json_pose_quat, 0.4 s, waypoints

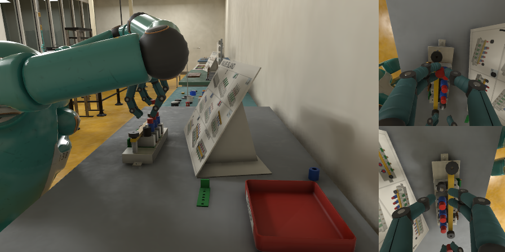R 377 -20 132, 0 1 -100, -96 30 0, 24, tips 0 -21 145, 12 20 147, -12 20 147. L 416 142 136, 0 -1 -100, 95 -30 1, 6, tips 0 12 145, 12 -10 146, -12 -13 147. Base. Camera 322 -855 317, 21 94 -27, 98 -22 -2
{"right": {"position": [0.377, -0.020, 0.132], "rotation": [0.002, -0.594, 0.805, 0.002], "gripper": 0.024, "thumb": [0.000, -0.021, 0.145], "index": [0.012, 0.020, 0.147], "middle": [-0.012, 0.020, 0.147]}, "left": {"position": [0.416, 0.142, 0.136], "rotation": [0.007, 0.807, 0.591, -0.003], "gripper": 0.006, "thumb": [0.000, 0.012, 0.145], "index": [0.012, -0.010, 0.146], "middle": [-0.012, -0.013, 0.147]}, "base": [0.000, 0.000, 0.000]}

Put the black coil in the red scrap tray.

{"right": {"position": [0.379, -0.025, 0.090], "rotation": [0.003, -0.593, 0.805, 0.003]}, "left": {"position": [0.417, 0.147, 0.135], "rotation": [0.003, 0.807, 0.591, 0.002], "gripper": 0.000, "thumb": [0.000, 0.001, 0.140], "index": [0.012, -0.003, 0.143], "middle": [-0.012, -0.003, 0.143]}}
